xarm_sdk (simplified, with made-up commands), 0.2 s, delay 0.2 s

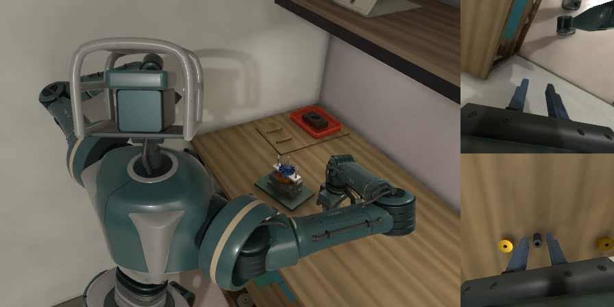R 505 -221 24, 0 0 -100, -99 17 0, 32. L 330 330 221, 0 0 -100, -99 17 0, 32. Base. Camera -341 -491 930, 62 49 -62, 62 -78 1
right.set_servo_cartesian([505.0, -221.4, 24.0, -179.9, 0.0, -99.7])
right.set_gripper_position(250)
left.set_servo_cartesian([330.2, 330.3, 221.4, -179.9, 0.0, -99.8])
left.set_gripper_position(248)
base.move(0.0, 0.0, 0.0)

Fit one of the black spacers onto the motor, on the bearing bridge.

right.set_servo_cartesian([505.1, -221.3, 24.9, -180.0, 0.0, -99.7])
right.set_gripper_position(80)
left.set_servo_cartesian([330.3, 330.3, 221.4, -180.0, 0.0, -99.8])
base.move(0.1, 0.2, 0.0)
